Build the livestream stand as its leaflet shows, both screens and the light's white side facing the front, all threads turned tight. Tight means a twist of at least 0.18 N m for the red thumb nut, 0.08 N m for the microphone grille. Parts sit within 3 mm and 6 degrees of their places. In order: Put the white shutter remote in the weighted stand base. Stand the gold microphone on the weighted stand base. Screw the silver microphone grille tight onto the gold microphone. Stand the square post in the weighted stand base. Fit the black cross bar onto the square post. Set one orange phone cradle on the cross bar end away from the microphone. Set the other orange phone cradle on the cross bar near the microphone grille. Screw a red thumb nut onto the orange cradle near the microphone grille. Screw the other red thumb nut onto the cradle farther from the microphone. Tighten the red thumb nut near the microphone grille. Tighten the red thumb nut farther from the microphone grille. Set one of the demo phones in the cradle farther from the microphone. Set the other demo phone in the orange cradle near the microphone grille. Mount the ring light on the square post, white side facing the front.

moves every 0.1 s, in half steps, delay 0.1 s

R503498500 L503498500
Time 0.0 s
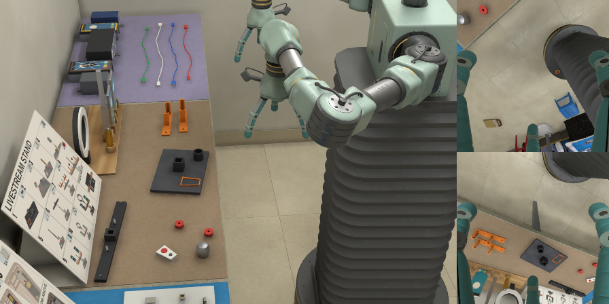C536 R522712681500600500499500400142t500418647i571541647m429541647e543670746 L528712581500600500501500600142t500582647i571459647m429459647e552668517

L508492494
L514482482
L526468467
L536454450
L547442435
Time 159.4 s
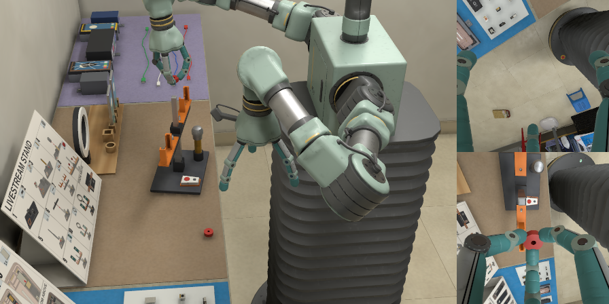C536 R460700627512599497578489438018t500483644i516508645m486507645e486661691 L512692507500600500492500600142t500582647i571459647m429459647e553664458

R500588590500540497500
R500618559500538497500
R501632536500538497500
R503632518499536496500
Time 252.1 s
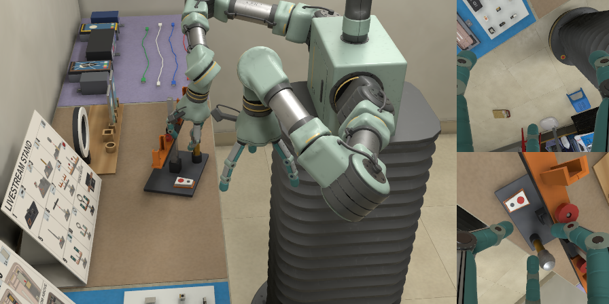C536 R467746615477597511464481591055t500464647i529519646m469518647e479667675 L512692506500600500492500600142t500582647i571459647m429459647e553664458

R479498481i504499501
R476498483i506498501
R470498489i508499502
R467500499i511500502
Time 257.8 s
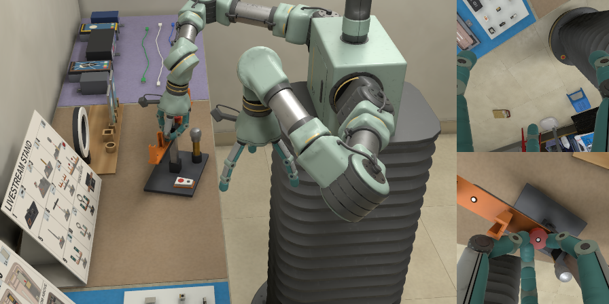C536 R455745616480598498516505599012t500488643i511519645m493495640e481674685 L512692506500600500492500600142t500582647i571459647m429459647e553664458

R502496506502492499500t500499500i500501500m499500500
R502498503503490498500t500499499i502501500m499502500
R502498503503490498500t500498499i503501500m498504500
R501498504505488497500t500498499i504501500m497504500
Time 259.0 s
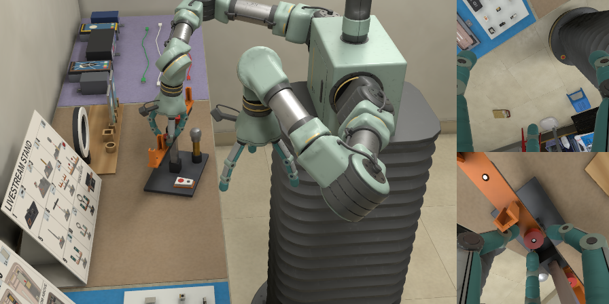C536 R454745616488599504474493596040t500472647i523515647m475514646e480669679 L512692506500600500492500600142t500582647i571459647m429459647e553664458

R501498502510456490500i500499500
R500498500510458490500m501501500
R501498502507470493500
R500498503504482495500
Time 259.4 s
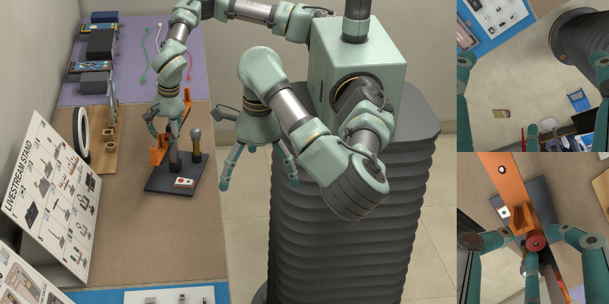C536 R454745616492599508451489587039t500473646i524514647m476513646e479667676 L512692506500600500492500600142t500582647i571459647m429459647e553664458

hold
R502498503500498500500t500504500i497498500m503499500
Rt500511500i490494500m510495500
Rt500511500i490494500m510495500
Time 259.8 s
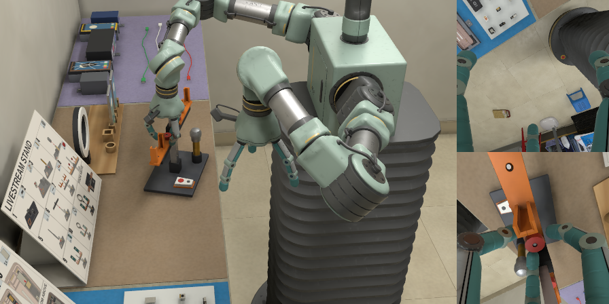C536 R454745616493599509447489584035t500475646i522513647m478513646e479667676 L512692506500600500492500600142t500582647i571459647m429459647e553664458

Rt500507497i490494496m509494496
Rt500517491i478487486m520488487
Rt500527483i466480472m530482475
Rt500529481i464479469m532482473
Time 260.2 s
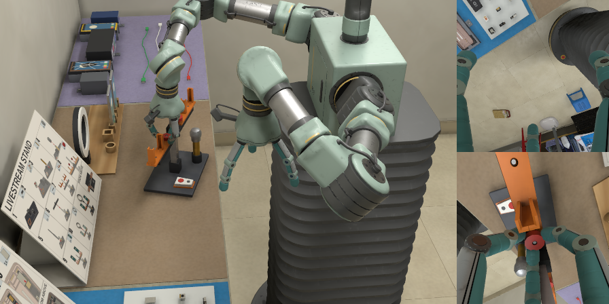C536 R454745616493599508447489584020t500481646i517510646m486508645e479667676 L512692506500600500492500600142t500582647i571459647m429459647e553664458

Rm530483475
Rt500528482
Rm529484476
R502494499501504502500t500527483
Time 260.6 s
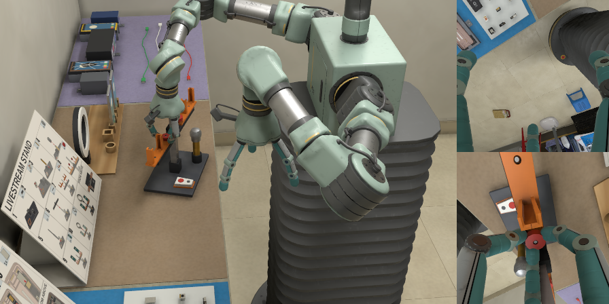C536 R454745616493599508446490584018t500483645i518510646m488507644e479667676 L512692507500600500492500600142t500582647i571459647m429459647e553664458

R503494500498514504500t500524485i462479468m530485476
R503494500495528506500
R504494502490538510500
R505494504490542510500
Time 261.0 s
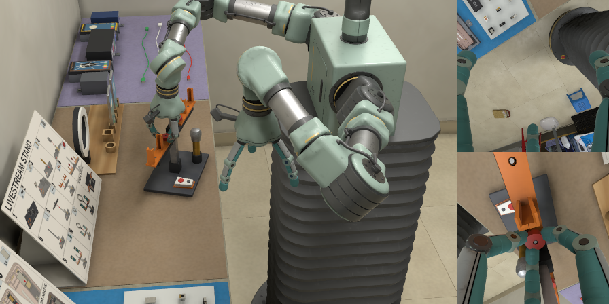C536 R454745616492599507454490588017t500485644i518510646m488507644e479668677 L512692506500600500492500600142t500582647i571459647m429459647e553664458

R505496504488542511500
R507496503490542510500
R505496504488542511500
R505494504487542509500
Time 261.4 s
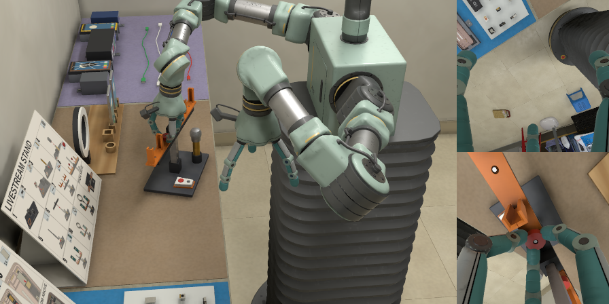C536 R454745616488599504476493597017t500485644i519509647m489507644e480670681 L512692507500600500492500600142t500582647i571459647m429459647e553664458

R505494504487544509500i461481468m528485477
R507494503487544509500t501524485i460483467m526484478
R505496504486544508500
R505496504486540508500t501523486i458484467
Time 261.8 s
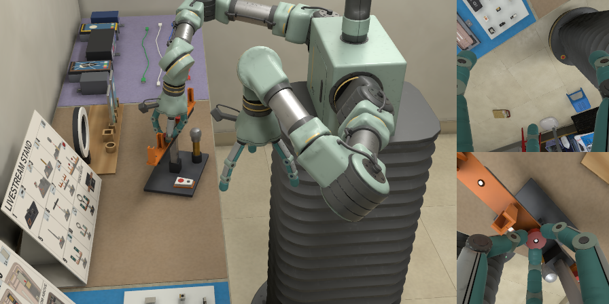C536 R455745616483599501500499600017t500485644i521507647m491509643e480672683 L512692506500600500492500600142t500582647i571459647m429459647e553664458

R505494504489530505500t501523486m523482480
Rt501523486i456487466m522481481
R505494504497506502500t501523486i455487466m521481481
Rt501523486
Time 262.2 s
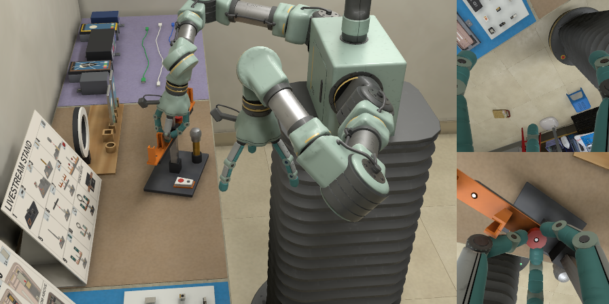C536 R455745616481598498516505599018t500485644i522506647m493510642e481674685 L512692507500600500492500600142t500582647i571459647m429459647e553664458

Rt502523486m521481482
Rt502523486i455488465
Rt502523486
Rt502523486i454488465m521481482
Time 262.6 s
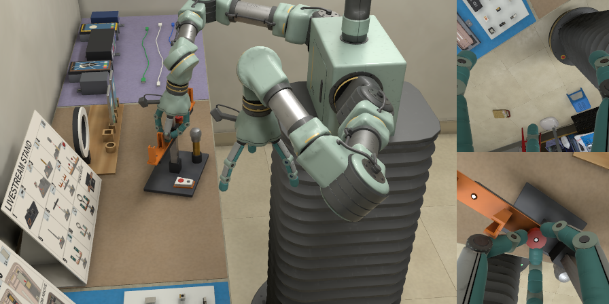C536 R455745616480598498515505599017t500485644i522507647m492509642e481674686 L512692506500600500492500600142t500582647i571459647m429459647e553664458

Rt502523486
Rt502518490i462486473m517486487
R502496503500500500500t501506497i486496494m506495496
R502496503502496499500t500499500i501500500m500501500
R501496502502492499500t500498500i501501500m498501500
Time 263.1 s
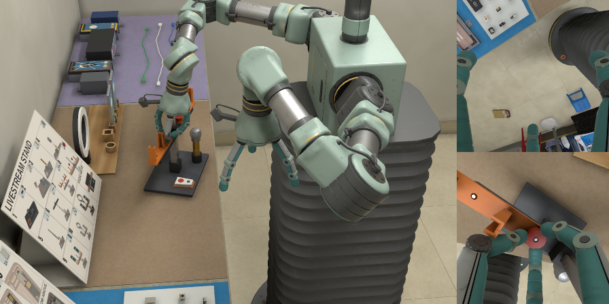C536 R455745616481598498514505599020t500483645i523507647m491509643e481674685 L512692506500600500492500600142t500582647i571459647m429459647e553664458

R500496503502492499500t500498500i502502500m497501500
R500498503503492500500t500497499i502502499m497502500
R501498502504488499500t500492501i502505499m491503502
R501498502508478497500t500491502i500504500m490503503
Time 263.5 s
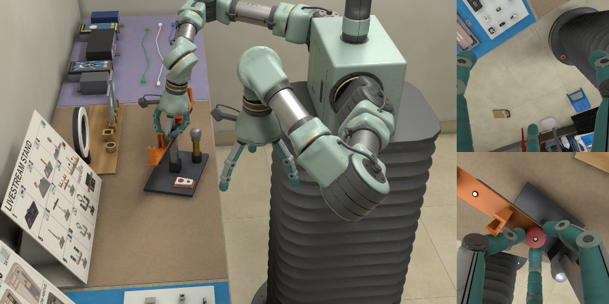C536 R455745616481598499509503600028t500479645i525510647m487511643e481673685 L512692507500600500492500600142t500582647i571459647m429459647e553664458

R498498501510468493500t500494502i499504500m491502503
R497498500511460492500m494501502
R497498500513458491500i499501500
R497498500513456491500
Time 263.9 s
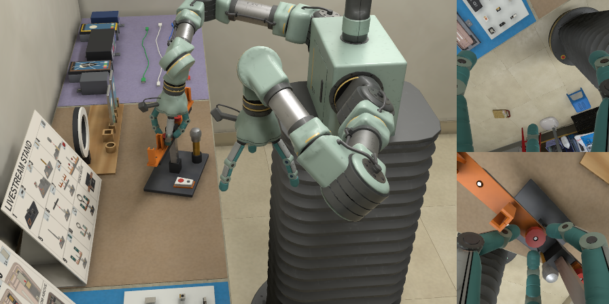C536 R454745616485599502489497599038t500473646i524513647m478513646e480671682 L512692506500600500492500600142t500582647i571459647m429459647e553664458

R498498501513456491500m499501500
R500498500512456489500
R500498503510456490500m499500500
R501498502510456490500
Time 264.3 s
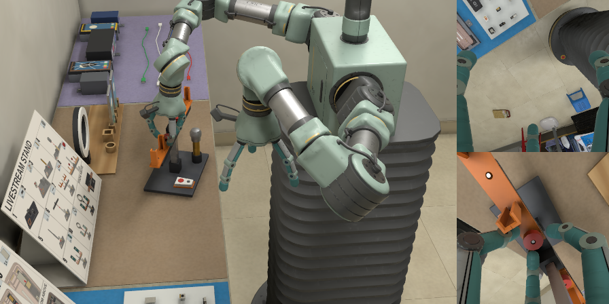C536 R454745616490599505465491593039t500473646i524514647m477513646e479668678 L512692506500600500492500600142t500582647i571459647m429459647e553664458

R501498502510458490500
R501498502507470493500m500502501
hold
R501498502502494499500
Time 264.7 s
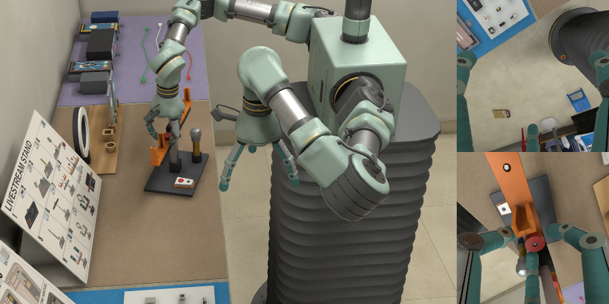C536 R454745616493599508448489585039t500473646i524514647m477513647e479666676 L512692506500600500492500600142t500582647i571459647m429459647e553664458

Rt500504500i496498500m504499500
Rt500512500i489494500m510494500
R502498503t500509500i492496500m508496500
Rt500508497i488494495m512493495
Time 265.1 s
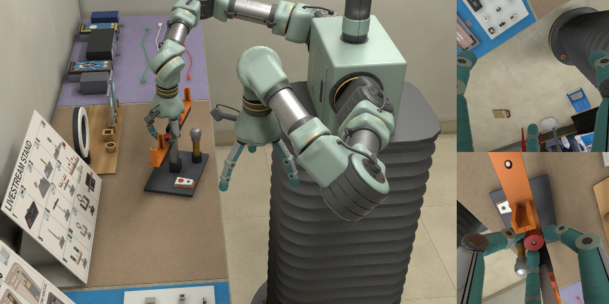C536 R454745616493599509447489584025t500480647i518511648m483510647e479666676 L512692507500600500492500600142t500582647i571459647m429459647e553664458

Rt500517490i477486484m522487485
Rt500527482i466479471m532481473
Rt500530481i463478469m533481472
Rm531482474
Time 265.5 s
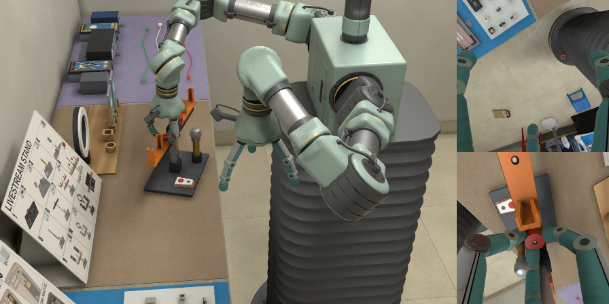C536 R454745616493599509447489584019t500482645i516512646m488507644e479666676 L512692507500600500492500600142t500582647i571459647m429459647e553664458

Rt500528482i465476469m529483475
hold
Ri465475469
hold
R502494499500502503500
R502494499496514505500i466474469m528483476
R502494499493526507500
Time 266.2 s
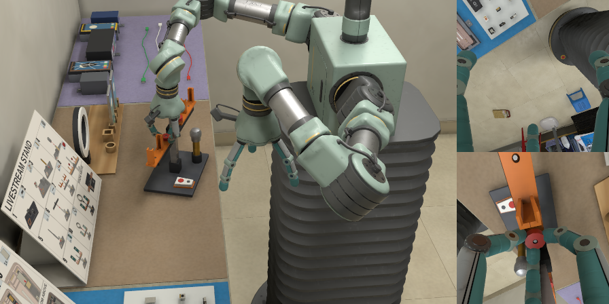C536 R454745616493599509447489584018t500482645i516512646m489507644e479666676 L512692507500600500492500600142t500582647i571459647m429459647e553664458

R503494500491538511500
R503494500489542513500
R502494499489546513500m524482478
R502494499489546513500m522482480
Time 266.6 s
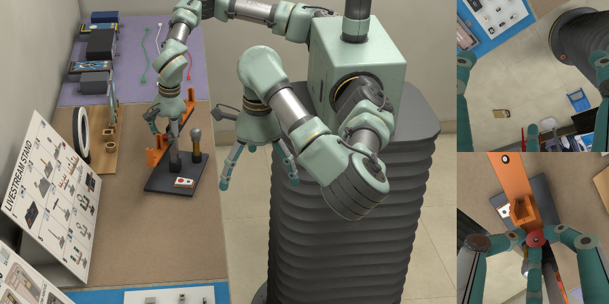C536 R455745617490599505464492593019t500482645i522509647m494508643e480668679 L512692507500600500492500600142t500582647i571459647m429459647e553664458

R499492498488546511500t501527483i459478468m520481481
R499492498486546512500t501527483m518481482
R497492500485546513500t501527483i456480467m517484484
R501494502485546513500t501523485i456480465m519489484
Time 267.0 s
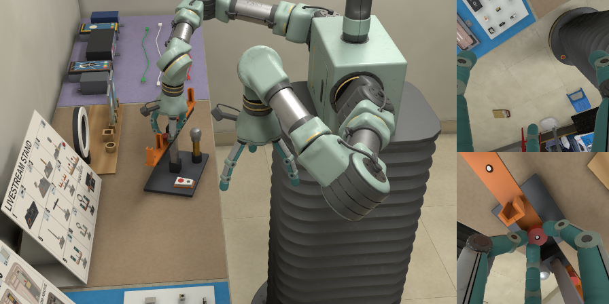C536 R455745616487599503487496599015t500486643i525508647m493503642e480670682 L512692506500600500492500600142t500582647i571459647m429459647e553664458

R501494502484544512500t502522486i455480465m520489484
R502494503484542509500t502522486i454482465
R501494504487532506500t502521487i454484466
Rt502521487i453486466m517486486
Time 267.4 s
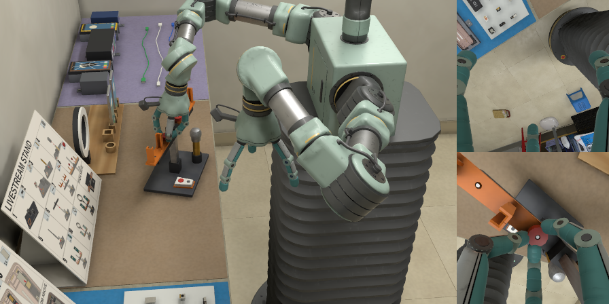C536 R455745616482598499511503599016t500487643i527504647m495506641e481673685 L512692506500600500492500600142t500582647i571459647m429459647e553664458

R500494503t502520487i452487465
Rt503520487i451488465
Rt503520487m516484486
Rt503519487i450489464
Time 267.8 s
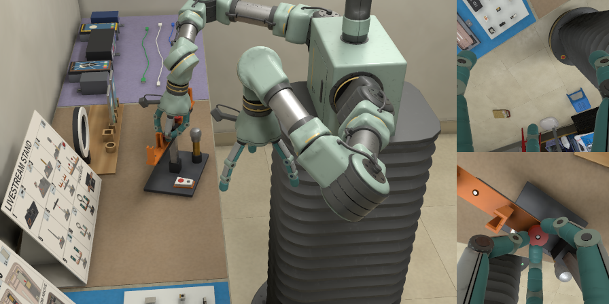C536 R455745616481598497515506599016t500488643i527504647m495507641e481674686 L512692506500600500492500600142t500582647i571459647m429459647e553664458

Rt503519488m515484487
Rt504519488i449490463
R500494503501500502500t502510494i469493485m508492494
R501494504503498500500t500499500i500499500m501500500
R501494504503494500500t500498500i501500500m499500500
R498496504503492500500t500498500i502501500m498501500
R498496504503492500500t500497500i502502500m497501500
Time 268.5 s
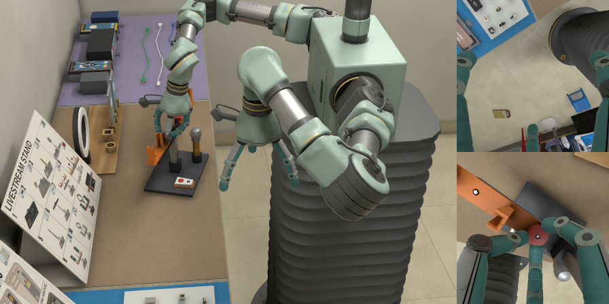C536 R455745616481598498513504599021t500485643i529505648m494508642e481673685 L512692506500600500492500600142t500582647i571459647m429459647e553664458

R500498503503490498500t500493501i503505499m490505501
R500498503505484497500t500490502i498506499m485506503
R498498501508474494500t500488503i495506500m486505504
R497498500513464494500t500494502i495504500m492502503
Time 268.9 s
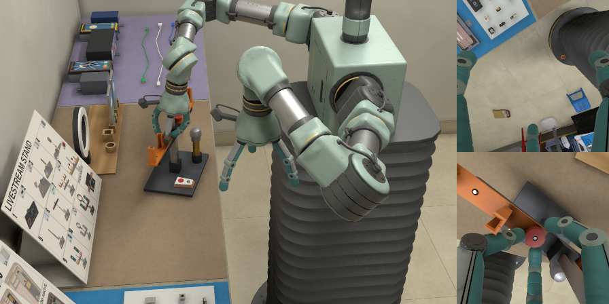C536 R455745616482598499506502600035t500476645i529510647m482513644e481672684 L512692507500600500492500600142t500582647i571459647m429459647e553664458

R497498500514456492500t500498501i496502500
R497498500511460492500m499500501
hold
R501498502503488498500m499500500
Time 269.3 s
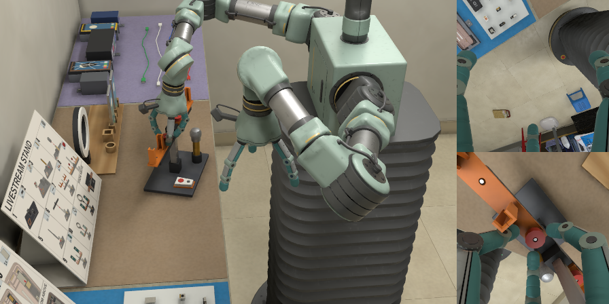C536 R454745616486599503484495599039t500472646i525513647m477514646e480669681 L512692506500600500492500600142t500582647i571459647m429459647e553664458

Ri499501500
hold
hold
hold
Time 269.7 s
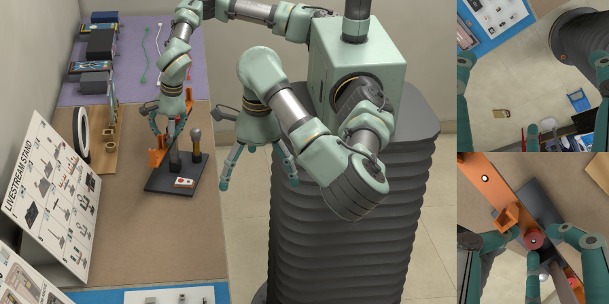C536 R454745616486599503481494598040t500472646i524514647m476514646e480669681 L512692507500600500492500600142t500582647i571459647m429459647e553664458

hold
R501498502503488498500
R501498502507476495500t500500501
R500496503509464491500
R500498503510460490500
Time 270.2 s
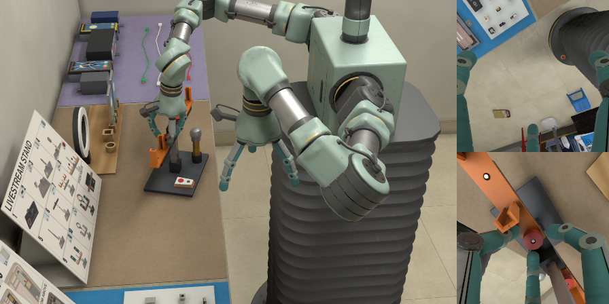C536 R454744616488599505471492595039t500473647i524514647m476514646e480668679 L512692506500600500492500600142t500582647i571459647m429459647e553664458

R501498502512458489500
R501500502510458490500
R501500502507468493500
Rm500502501
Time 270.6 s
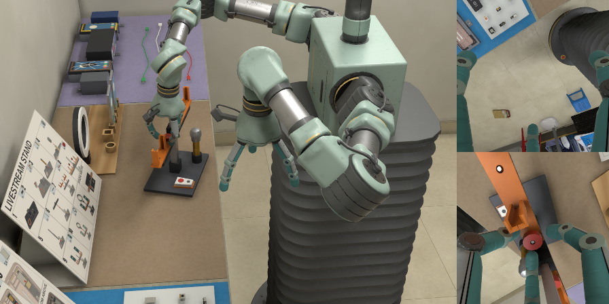C536 R454744616492599508449489586039t500473647i524514647m477513646e479666676 L512692506500600500492500600142t500582647i571459647m429459647e553664458

hold
Rt500506500i496497500m503499501
Rt500512499i489493499m510495500
Rt500506498i494496498m506497498
